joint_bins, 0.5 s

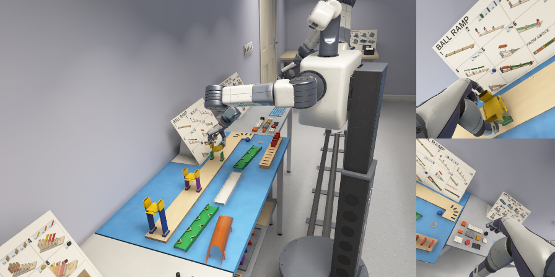R joints -7 146 -40 123 61 9 70, 409 -473 333, 0 0 -100, 100 0 0, 96, tips 15 -12 123, 21 106 124, 4 106 125, -13 107 122, -28 104 102. L joints 86 14 -120 86 -134 64 -71, 603 45 113, 0 0 -100, -97 -25 0, 47, tips 16 -5 125, 15 -89 125, 6 -45 62, -10 -43 56, -22 -42 51. Torso joints 791. Base. Camera -291 1254 842, 56 -71 -42, -81 -58 -9

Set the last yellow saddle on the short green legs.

128 128 128 128 128 128 128 255 128 128 128 128 128 128 128 128 128 128 128 128 128 128 128 124 126 126 122 125 121 125 84 128 128 128 128 128 128 128 128 128 128 128 128 128 128 128 128 128 128 128
